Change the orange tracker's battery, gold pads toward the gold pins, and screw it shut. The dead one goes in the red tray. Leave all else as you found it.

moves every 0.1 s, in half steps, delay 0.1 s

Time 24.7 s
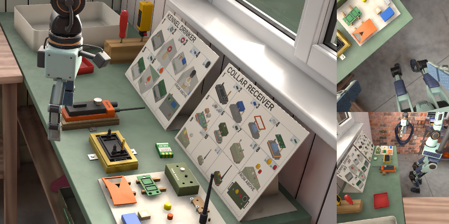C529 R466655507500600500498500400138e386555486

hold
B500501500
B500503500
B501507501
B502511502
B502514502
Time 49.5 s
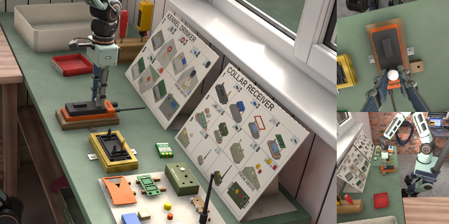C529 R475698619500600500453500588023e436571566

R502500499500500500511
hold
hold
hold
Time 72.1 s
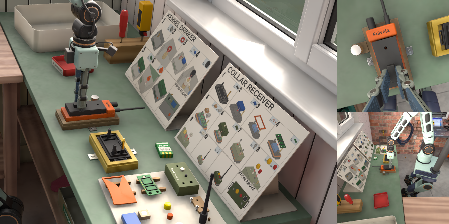C529 R463699614500600500540500408016e416561586

hold
R500478500
R499460503
R493456512
R487466528
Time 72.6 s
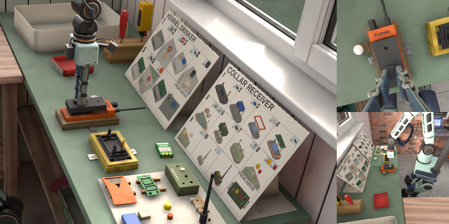C529 R463695614500600500540500408016e412559585

R475480553
R465494572
R458500584
R459502586
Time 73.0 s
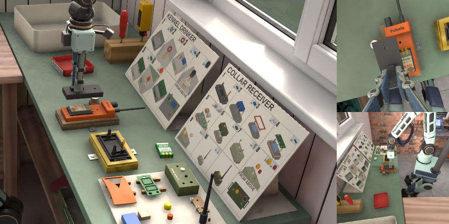C529 R457690627500600500540500408016e408558588

R464508578
R471520563
R482542541
R489560520500498500500
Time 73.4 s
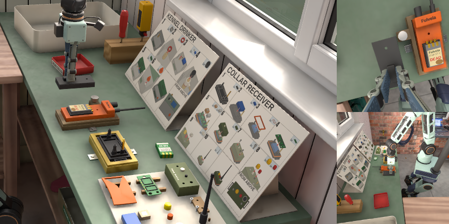C529 R450692641500600499540499408016e411560594

R497564507
R498554501
R499538498
R500524500
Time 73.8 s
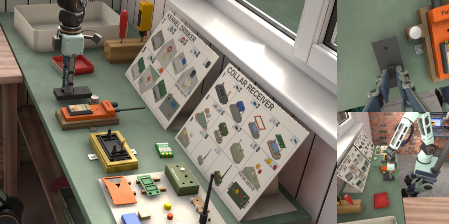C529 R449705644500600499541499409016e419565601

R500512500
hold
hold
R500502500502500499524
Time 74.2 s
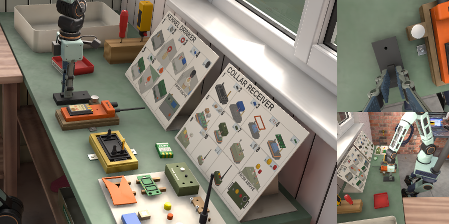C529 R449708644500600499541499409016e421566603

hold
hold
hold
hold
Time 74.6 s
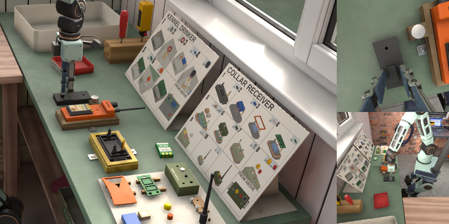C529 R449709644500600500541500409039e421566602

hold
R500488500
R500464500
R502446496
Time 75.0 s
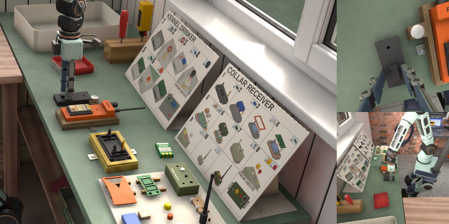C529 R449707644500600500541500409040e420566602

R505436489
R514446474
R523464453
R533484431499500503518
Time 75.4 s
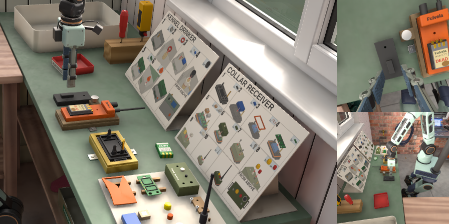C529 R451694638501600500541500409040e411560592

R539496415
R541500411
R539500418499500498500
R530504434
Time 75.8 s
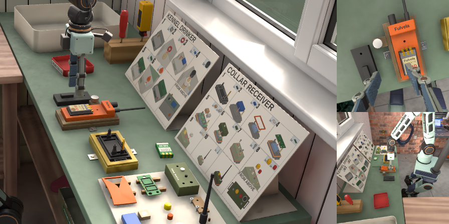C529 R460693619500600501541501409058e411559586

R520512458
R511514480
hold
hold
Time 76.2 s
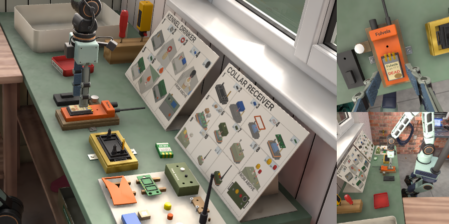C529 R462695614500600500541500409058e412559585

R500498500
hold
R502510499500500500487
R503528501
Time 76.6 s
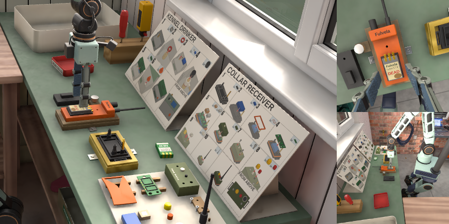C529 R463695614500600500541500409058e412559585

R503536501
R500532500
R500522500
hold
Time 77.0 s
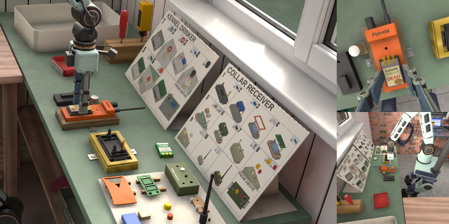C529 R463703614500600500541500409045e419562587

R500502500
hold
R500500500500500500483
hold
hold
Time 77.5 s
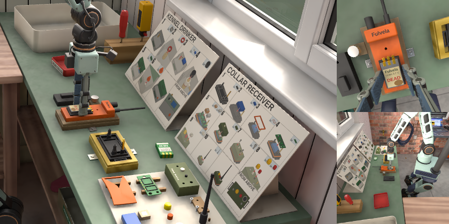C529 R463703614500600500541500409045e419562587

hold
hold
hold
hold
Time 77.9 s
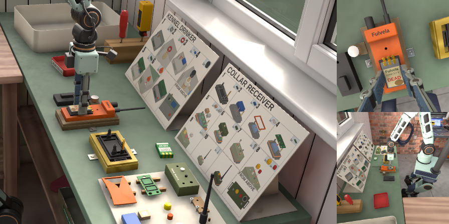C529 R463703614500600500541500409038e419562587

hold
R500490500
R500478500
R500480500
hold
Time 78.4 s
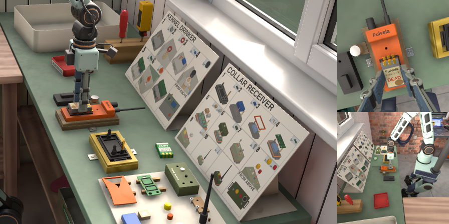C529 R463700614500600500541500409038e417561586

hold
R498478508
R495458521
R490462546
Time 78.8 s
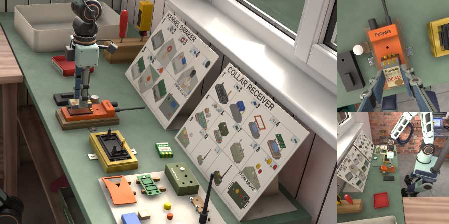C529 R463696615500600500541500409038e415560585

R485480573
R481494593
R476498603
R475500609
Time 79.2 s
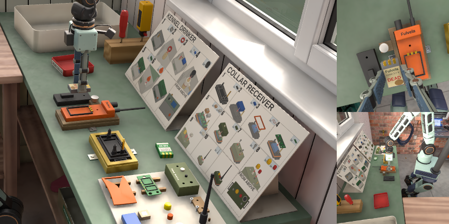C529 R459692632500600500541500409038e413560589

R477500608
R475500609
R473500610
R475500606
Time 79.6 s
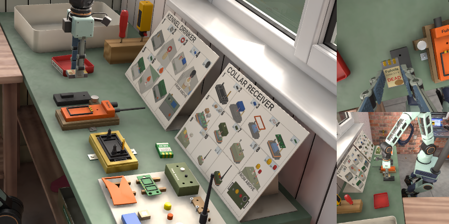C529 R453692659500600499541499409038e418565603

R477500608
R477500608
R475500606
R475500606
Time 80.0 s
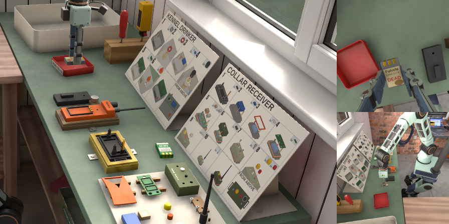C529 R448692682500600499541499409038e420572616

R475502606
R479506597e510546558
R483512582
R490526553
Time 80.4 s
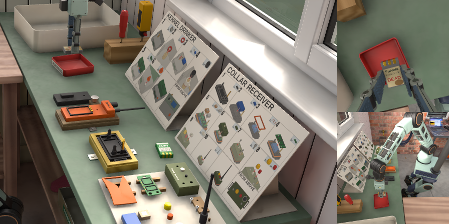C529 R444693701500600499541499409038e421580627

R494536526
R498526508
hold
hold
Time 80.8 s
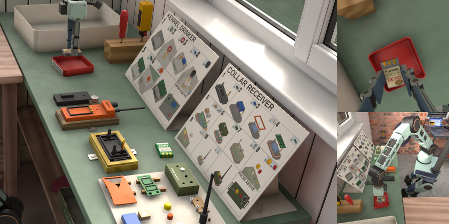C529 R443699707500600500541500409038e422586633

R500500500
R499504498
R501518487
R503534479
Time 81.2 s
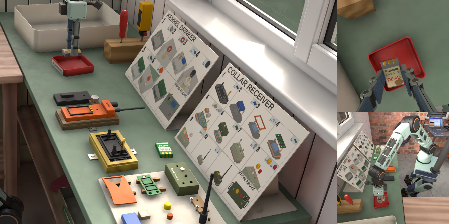C529 R443700706500600500541500409038e422586633

R503542483
R500544493
R499536498
R499524498
